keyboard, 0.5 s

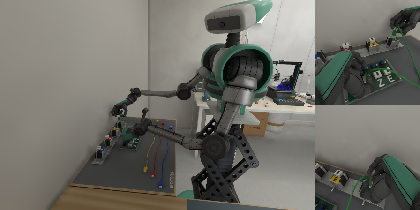R -252 485 1081, -5 78 -62, -100 -1 6, 11, tips 18 28 106, 18 65 108, 6 43 74, -10 40 66, -21 39 60. L -138 519 893, 9 79 61, 99 2 -17, 11, tips 17 -28 107, 18 -66 108, 6 -43 74, -10 -41 66, -21 -39 59. Base. Camera 562, 1 34 94, 100 -2 0

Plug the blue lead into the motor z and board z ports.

R> d27 r50 w47 i5 l1 L> d9 r54 s52 k6 j1
